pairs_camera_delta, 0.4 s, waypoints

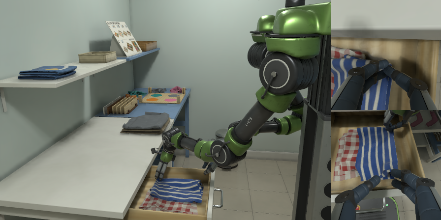R 189 272 1319, -56 72 41, 20 -36 91, 20, tips 0 -19 145, 12 18 146, -12 18 146. L -30 332 1434, -34 94 10, 19 -4 98, 0, tips 0 4 144, 12 -3 146, -12 -5 145. Base. Camera 1451, -3 -96 -28

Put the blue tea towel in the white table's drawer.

R: position x=+0 y=+0 z=+0 grip=+1 thumb thumb_x=+0 thumb_y=+0 thumb_z=+0 index index_x=+0 index_y=+0 index_z=+0 middle middle_x=+0 middle_y=+0 middle_z=+0 | L: position x=+3 y=-9 z=+11 rotation rx=+11.8 ry=+0.7 rz=-4.0 thumb thumb_x=+0 thumb_y=-21 thumb_z=-13 index index_x=+0 index_y=+18 index_z=-10 middle middle_x=+0 middle_y=+16 middle_z=-8 | base forward=+0 left=+0 turn_left=+0.0
